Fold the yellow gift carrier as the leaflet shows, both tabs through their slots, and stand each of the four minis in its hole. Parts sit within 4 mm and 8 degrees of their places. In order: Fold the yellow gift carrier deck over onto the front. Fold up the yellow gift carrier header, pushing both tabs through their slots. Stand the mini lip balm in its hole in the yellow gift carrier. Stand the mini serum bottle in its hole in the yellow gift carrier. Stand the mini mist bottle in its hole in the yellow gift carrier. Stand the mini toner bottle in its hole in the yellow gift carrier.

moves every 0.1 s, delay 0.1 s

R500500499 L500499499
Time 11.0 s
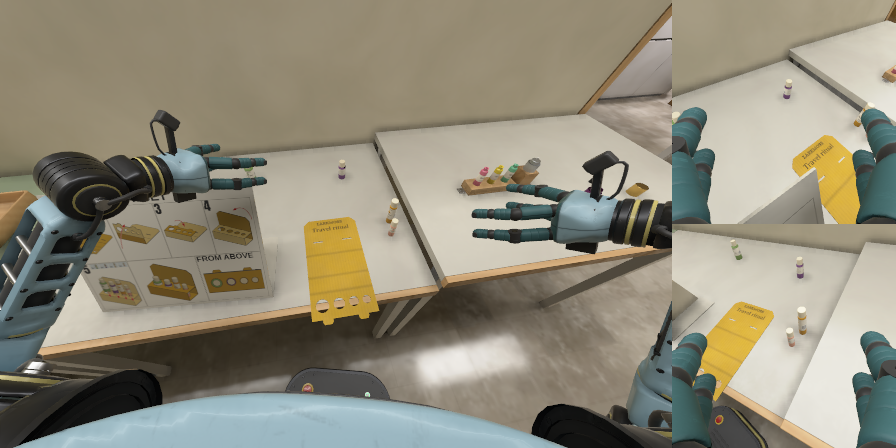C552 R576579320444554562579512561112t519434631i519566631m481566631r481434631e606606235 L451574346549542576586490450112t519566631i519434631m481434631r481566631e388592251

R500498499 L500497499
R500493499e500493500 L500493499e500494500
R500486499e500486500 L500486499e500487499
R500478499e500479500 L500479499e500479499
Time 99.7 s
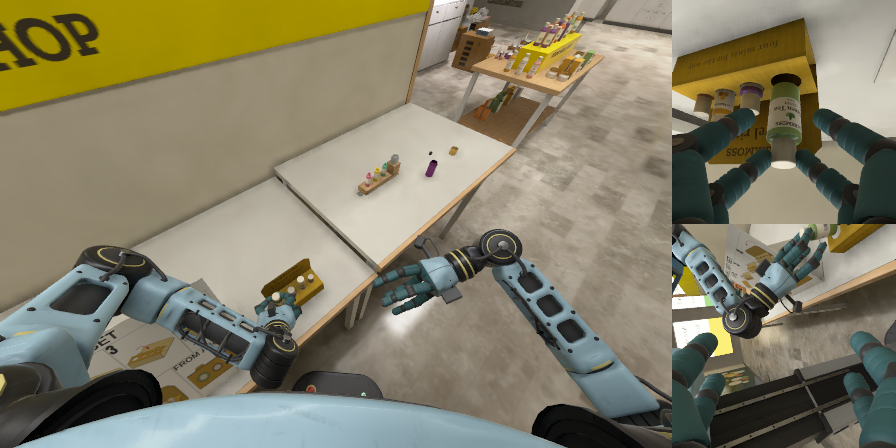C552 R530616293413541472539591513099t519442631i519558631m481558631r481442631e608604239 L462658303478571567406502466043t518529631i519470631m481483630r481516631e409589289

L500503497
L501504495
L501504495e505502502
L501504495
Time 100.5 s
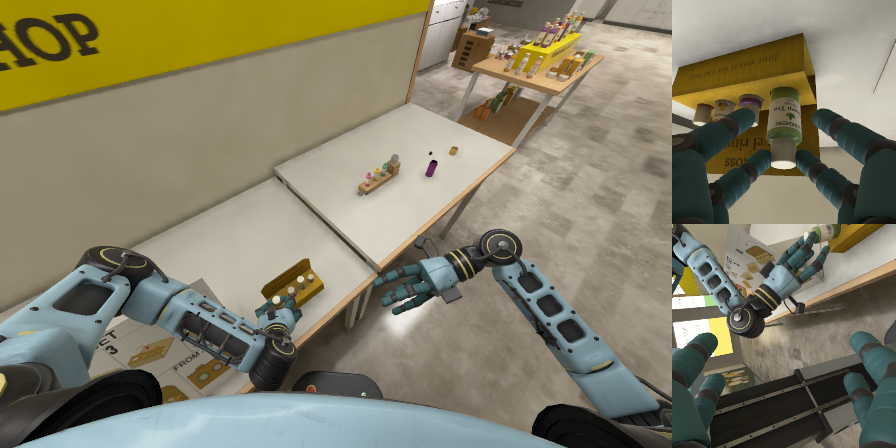C552 R530616293413541472539591513099t519442631i519558631m481558631r481442631e608604239 L463661301479574564406502466043t518529631i519470631m481483630r481516631e409589289

L495506509487500495500
L496510510486500495500
L497514508489500496500
L498516505
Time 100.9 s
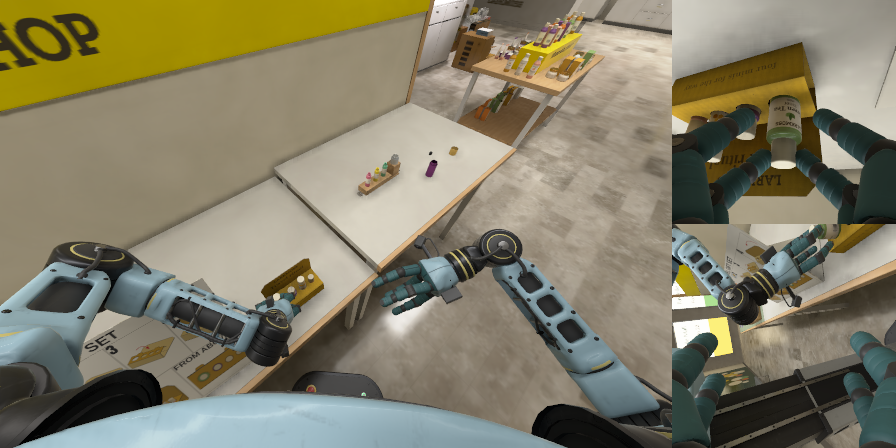C552 R530616293413541472539591513099t519442631i519558631m481558631r481442631e608604239 L461664304483584552406502466043t518529631i519470631m481483630r481516631e404584288

L499515502497500498500
L499513500
L500508499
hold
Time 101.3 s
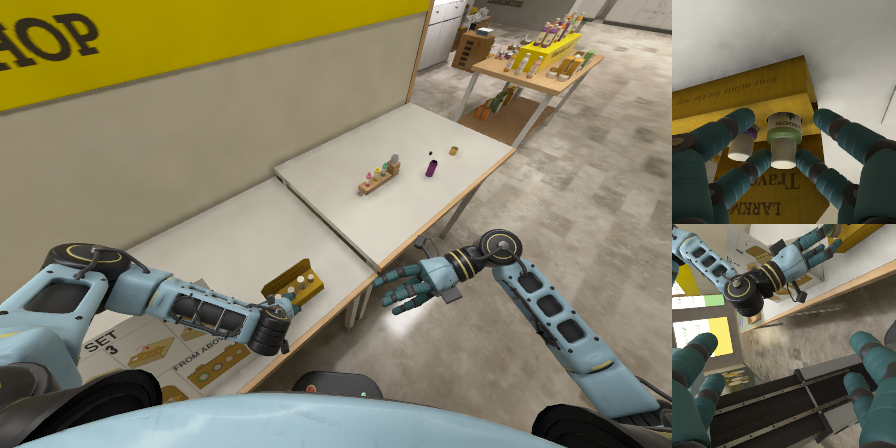C552 R530616293413541472539591513099t519442631i519558631m481558631r481442631e608604239 L461669305484585550406503466043t518529631i519470631m481483630r481516631e404585288

hold
hold
Lt500494500i500505500m500498501r500501501
L499500499
Lt500494499
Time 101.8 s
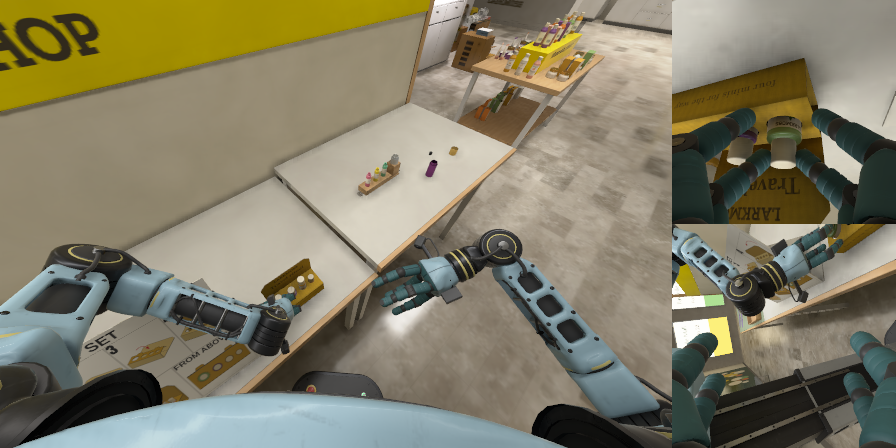C552 R530616293413541472539591513099t519442631i519558631m481558631r481442631e608604239 L461669305484585550406503466036t518525632i519473631m481482631r481517631e404585288

Li500505500
Lt500498500m500496500r500505500
Lr500506499
L500499499r500504499
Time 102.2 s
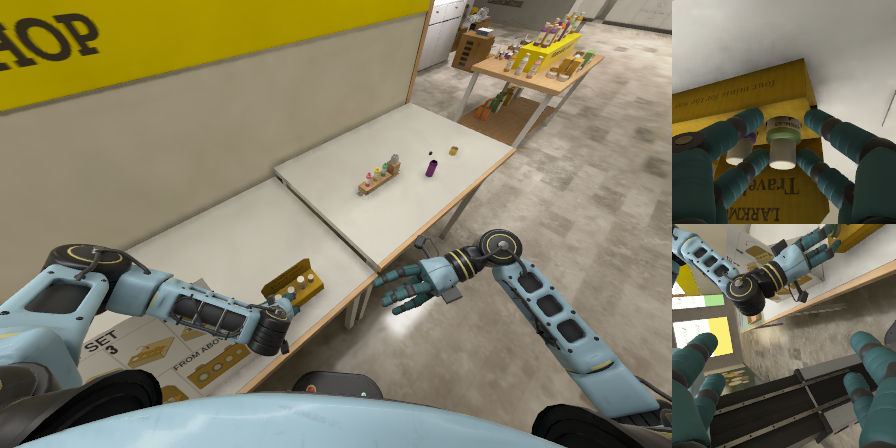C552 R530616293413541472539591513099t519442631i519558631m481558631r481442631e608604239 L461670305484585550406503466028t518522631i519478631m481479631r481520631e404585288

L500496499r500502500
L501492498
L502485497
L502478496m500501500e498491504
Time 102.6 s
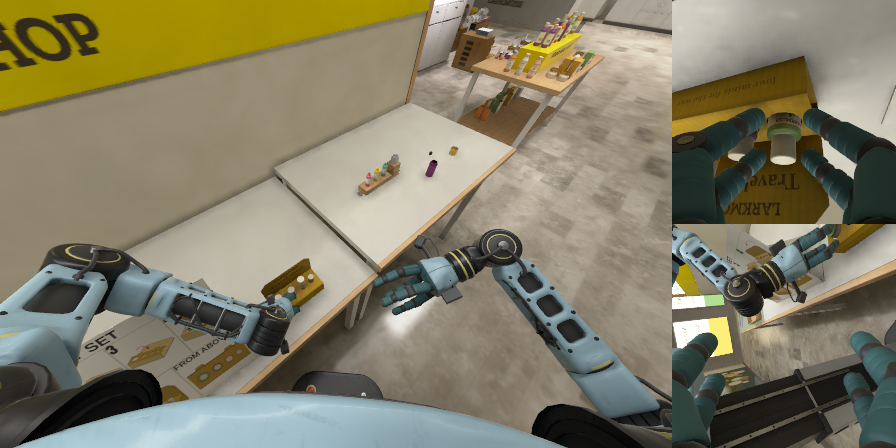C552 R530616293413541472539591513099t519442631i519558631m481558631r481442631e608604239 L461667305485585550406503466027t518522631i519478631m481477631r481522631e403584288

L503469498500501501500
L503462503500503501500
L501457511499506501500
L499455520498508500500
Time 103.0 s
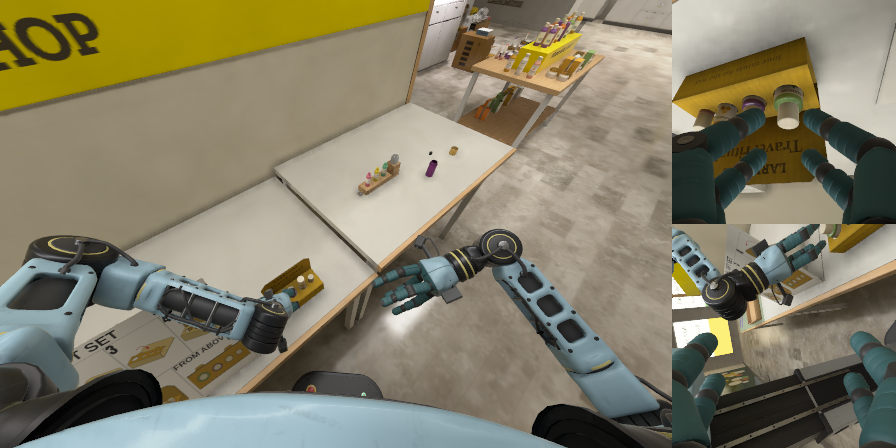C552 R530616293413541472539591513099t519442631i519558631m481558631r481442631e608604239 L462655306486586550405502469027t518522631i519478631m481478631r481523631e401579289

L497454529498511500500
L494453536498512500500
L491453539498513501500e479462489
L489453540498513501500e480464486
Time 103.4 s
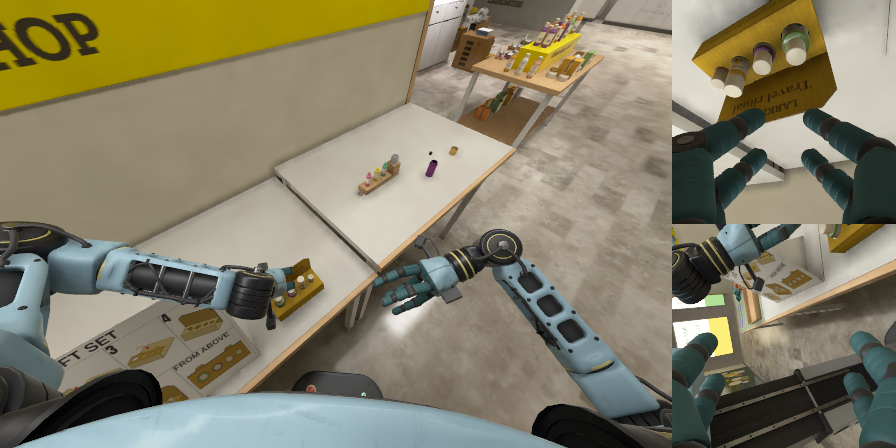C552 R530616293413541472539591513099t519442631i519558631m481558631r481442631e608604239 L461639317492587548402501482027t518522631i519478631m481478631r481523631e393566286

L487454540498513501500e480467483
L484455539498513500500
L483458535498512500500
L484463529498511500500
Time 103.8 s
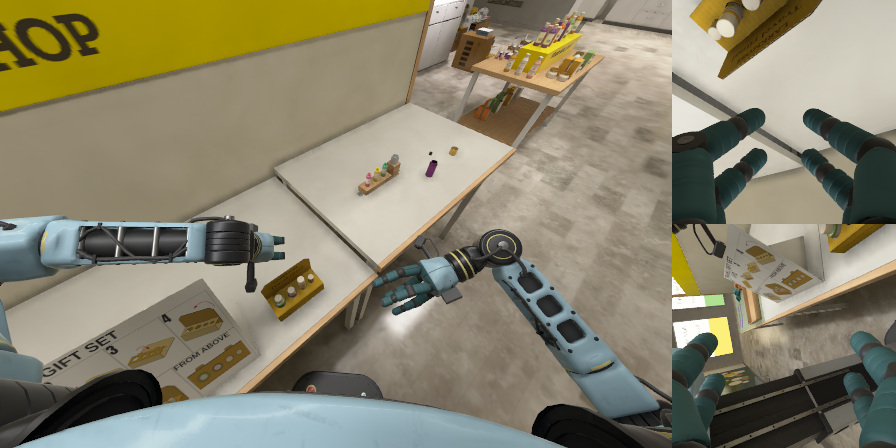C552 R530617293413541472539591513099t519442631i519558631m481558631r481442631e608604239 L456624330499589546400500498027t518522631i519478631m481478631r481523631e387556279

L487472521499508500500
L491480514500506501500
L495489507
L498495503500501500500
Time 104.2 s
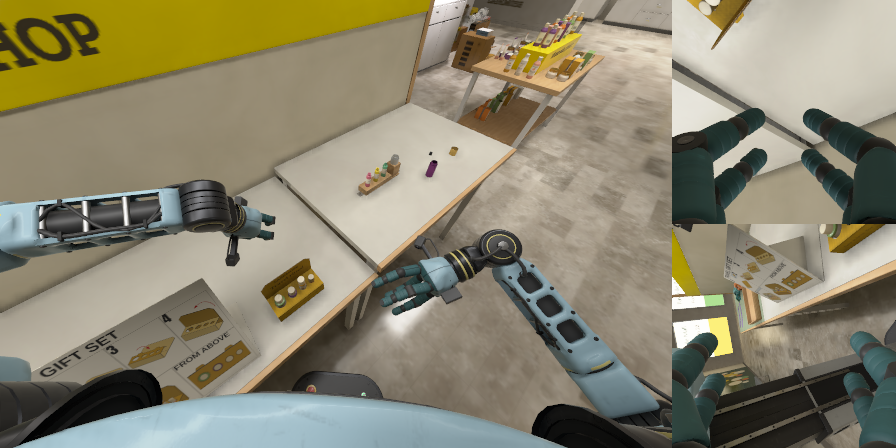C552 R530616293413541472539591513099t519442631i519558631m481558631r481442631e608604239 L452616337503589545400500506027t518522631i519478631m481478631r481523631e385554276

L499498500500500500500
hold
hold
hold
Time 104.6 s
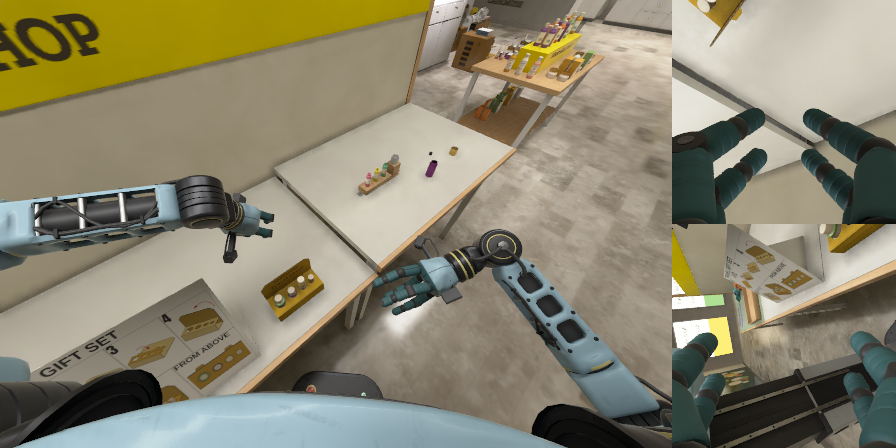C552 R530616293413541472539591513099t519442631i519558631m481558631r481442631e608604239 L452616337503589545400500506027t518522631i519478631m481478631r481523631e385554276

hold
hold
hold
hold
